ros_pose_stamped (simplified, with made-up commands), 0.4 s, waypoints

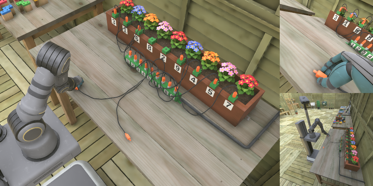R 352 237 14, -5 30 -95, 98 17 1, 16, tips 13 24 104, 18 53 105, 4 52 105. Base. Camera 56 -599 1035, 40 45 -79, 75 -66 0
pose: {position: {x: 0.3524, y: 0.2368, z: 0.0144}, orientation: {x: -0.635, y: -0.757, z: -0.103, w: 0.116}}
gripper: {position: 0.0164}
thumb: {thumb_x: 0.0127, thumb_y: 0.0236, thumb_z: 0.1044}
index: {index_x: 0.0176, index_y: 0.0529, index_z: 0.1053}
middle: {middle_x: 0.0035, middle_y: 0.0523, middle_z: 0.1047}
base: {forward: 0.0000, left: 0.0000, turn_left: 0.000}

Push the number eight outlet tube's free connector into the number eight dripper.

pose: {position: {x: 0.3500, y: 0.2363, z: 0.0111}, orientation: {x: -0.637, y: -0.755, z: -0.100, w: 0.119}}
gripper: {position: 0.0055}
thumb: {thumb_x: 0.0128, thumb_y: 0.0275, thumb_z: 0.1045}
index: {index_x: 0.0176, index_y: 0.0478, index_z: 0.1049}
middle: {middle_x: 0.0036, middle_y: 0.0479, middle_z: 0.1056}
base: {forward: -0.0001, left: -0.0007, turn_left: 0.000}
